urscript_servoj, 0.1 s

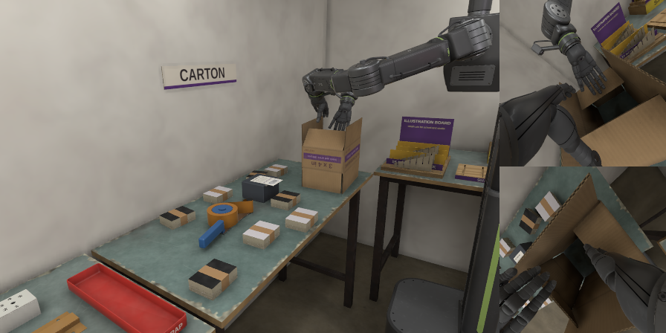R joints 71 34 -93 91 94 -43 133, 519 18 271, -2 96 -28, 15 -27 -95, 24, tips 47 87 63, 23 120 82, 4 128 86, -15 123 81, -33 103 71. L joints 67 36 -74 80 99 -63 -48, 554 98 291, 0 0 -100, -11 99 0, 81, tips 12 31 89, 18 -110 89, 3 -111 91, -10 -111 88, -26 -106 69. Torso joints 915. Base. Camera 81 1410 531, 52 -80 -30, -85 -53 -4
servoj([1.2399, 0.5868, -1.6267, 1.5898, 1.6373, -0.7550, 2.3207]) # right
rq_move(178) # right
set_thumb([0.047, 0.087, 0.063]) # right
set_index([0.023, 0.120, 0.082]) # right
set_middle([0.004, 0.128, 0.086]) # right
set_ring([-0.015, 0.123, 0.081]) # right
set_little([-0.033, 0.103, 0.071]) # right
servoj([1.1766, 0.6296, -1.2873, 1.4036, 1.7218, -1.0949, -0.8458]) # left
rq_move(0) # left
set_thumb([0.012, 0.031, 0.089]) # left
set_index([0.018, -0.110, 0.089]) # left
set_middle([0.003, -0.111, 0.091]) # left
set_ring([-0.010, -0.111, 0.088]) # left
set_little([-0.026, -0.106, 0.069]) # left
set_torso([0.915])
set_base([0.000, 0.000, 0.0000])

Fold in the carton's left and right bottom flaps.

servoj([1.2381, 0.5875, -1.6260, 1.5892, 1.6394, -0.7541, 2.3179]) # right
rq_move(172) # right
set_thumb([0.048, 0.087, 0.063]) # right
set_middle([0.003, 0.132, 0.083]) # right
set_little([-0.033, 0.103, 0.072]) # right
servoj([1.1116, 0.5210, -1.3115, 1.2849, 1.6798, -1.0354, -0.9151]) # left
set_thumb([0.013, 0.031, 0.089]) # left
set_index([0.018, -0.111, 0.089]) # left
set_middle([0.004, -0.111, 0.091]) # left
set_ring([-0.010, -0.112, 0.087]) # left
set_base([0.000, 0.000, -0.0001])
